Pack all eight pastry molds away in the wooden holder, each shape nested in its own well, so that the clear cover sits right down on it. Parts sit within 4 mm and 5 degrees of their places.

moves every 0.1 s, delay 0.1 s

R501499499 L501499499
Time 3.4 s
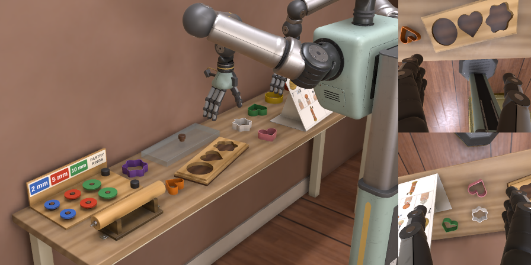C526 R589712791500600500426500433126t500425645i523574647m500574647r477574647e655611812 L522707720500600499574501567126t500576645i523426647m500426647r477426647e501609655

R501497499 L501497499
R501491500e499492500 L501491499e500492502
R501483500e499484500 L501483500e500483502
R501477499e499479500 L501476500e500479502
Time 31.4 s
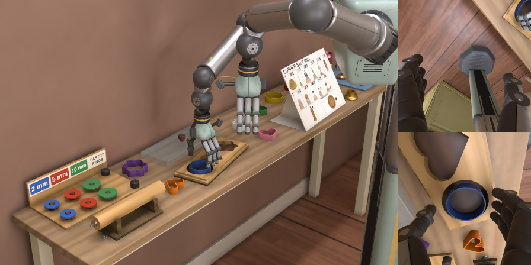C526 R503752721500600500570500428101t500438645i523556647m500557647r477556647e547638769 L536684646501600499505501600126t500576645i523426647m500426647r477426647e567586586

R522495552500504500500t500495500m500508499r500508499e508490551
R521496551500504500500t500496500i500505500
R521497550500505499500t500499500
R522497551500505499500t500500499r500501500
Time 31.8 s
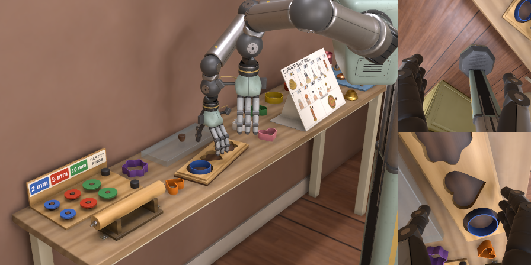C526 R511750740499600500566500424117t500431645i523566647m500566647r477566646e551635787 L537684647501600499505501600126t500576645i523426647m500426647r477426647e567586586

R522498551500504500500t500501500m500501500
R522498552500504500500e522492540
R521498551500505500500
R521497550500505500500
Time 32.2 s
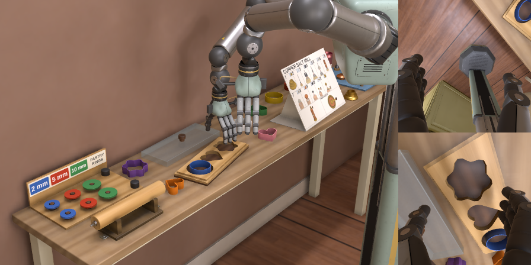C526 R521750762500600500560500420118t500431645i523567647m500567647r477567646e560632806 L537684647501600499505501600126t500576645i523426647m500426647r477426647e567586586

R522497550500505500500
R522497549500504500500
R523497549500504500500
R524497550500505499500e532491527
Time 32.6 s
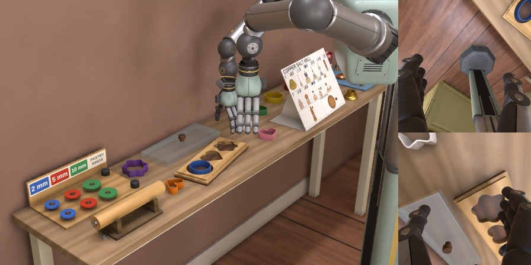C526 R531748787499600500554500416118t500431645i523567647m500567646r477567646e578629826 L537684647501600499505501600126t500576645i523426647m500426647r477426647e567586586

R524498548500505500500e533496524
R524497548500505500500e538500524
R525497549500504500500e538501521
R525497548500504500500e535498517
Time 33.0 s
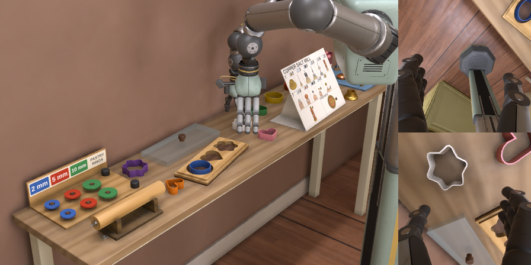C526 R540748805500600499548500412118t500431645i523567647m500567646r477567646e590627834 L537684647501600499505501600126t500576645i523426647m500426647r477426647e567586586

R524497547500505500500
R525497547500505500500
R526497547500505500500
R527497547501505500500
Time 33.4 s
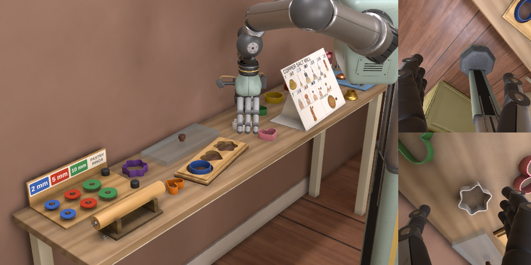C526 R551747827500600499542499409118t500431645i523567647m500567646r477567646e607626841 L537684647501600499505501600126t500576645i523426647m500426647r477426647e567586586

R528498546501504500500
R527498545500504500500
R528500547500505500500
R527502545500505500500
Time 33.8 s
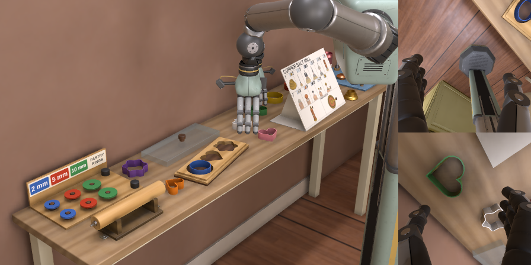C526 R563746848500600499536499407118t500431645i523567647m500567646r477567646e620625844 L537684647501600499505501600126t500576645i523426647m500426647r477426647e567586586

R528504545501505500500
R528505544501504500500
R529505546500504500500
R527505545500505500500
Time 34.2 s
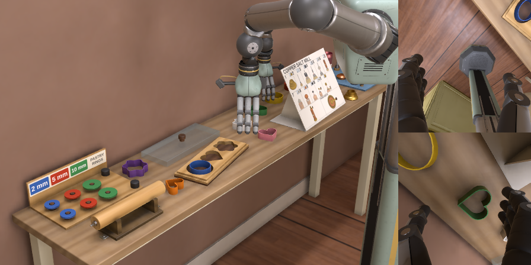C526 R575748868500600500529500404118t500431645i523567647m500567646r477567646e626625845 L537684647501600499505501600126t500576645i523426647m500426647r477426647e567586586

R527506544501505500500
R524506539501504500500
R520507532
R515507524500502501500
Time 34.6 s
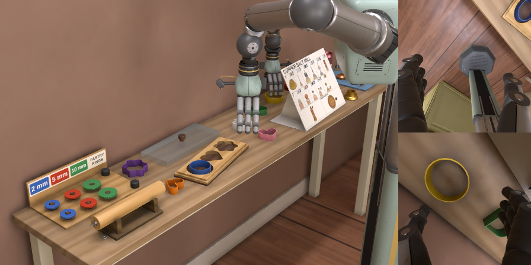C526 R587751887500600500523500403118t500431645i523567647m500567646r477567646e625627844 L537684647501600499505501600126t500576645i523426647m500426647r477426647e567586586

R509507513
R506506506
hold
hold
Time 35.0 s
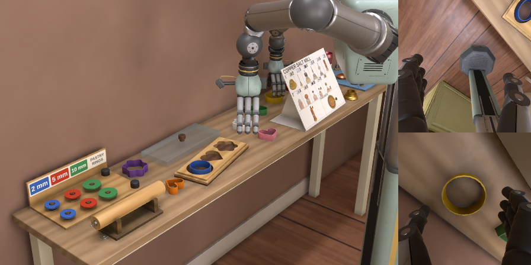C526 R591754894500600499521499402118t500431645i523567647m500567646r477567646e621631844 L537684647501600499505501600126t500576645i523426647m500426647r477426647e567586586

R501499499
hold
Rt500502500i500499500m500498500r500498500
R502502499500501499500t500505500i500496500m500494500r500494500
R503506499500502499500t500508500i500492500m500491500r500491500
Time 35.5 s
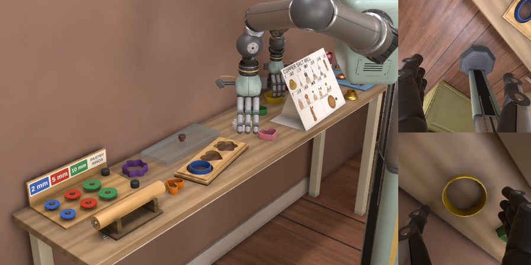C526 R591755894499600499521500402117t500432645i523567647m500567647r477566646e621631844 L537684647501600499505501600126t500576645i523426647m500426647r477426647e567586586

R503511499501504500500t500510500i500490500m500490500r500490500
R502513499501505500500t500509499i500489499m500490500r500489500
R502510499500504500500t500507499i500489499m500489500r500489500
R501506499t500506500i500489500m500489500r500494500
